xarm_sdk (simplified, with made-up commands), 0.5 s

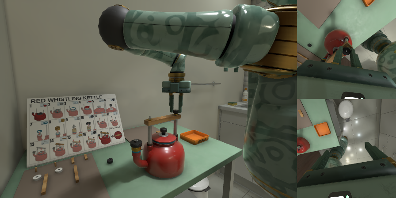R 381 -297 410, 3 1 -100, -1 -100 -1, 110. L 363 171 224, -1 0 -100, -82 -57 1, 24. Base. Camera -42 570 345, 83 -54 -13, -54 -84 0
right.set_servo_cartesian([381.0, -297.2, 410.1, -179.7, -1.5, -0.4])
right.set_gripper_position(850)
left.set_servo_cartesian([363.4, 170.8, 223.9, 179.7, 0.3, -55.6])
left.set_gripper_position(182)
base.move(0.0, 0.0, 0.0)

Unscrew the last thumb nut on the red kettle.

right.set_servo_cartesian([381.0, -296.8, 410.4, -179.7, -1.5, -0.4])
left.set_servo_cartesian([362.5, 170.9, 223.5, 180.2, 0.6, 8.7])
left.set_gripper_position(145)
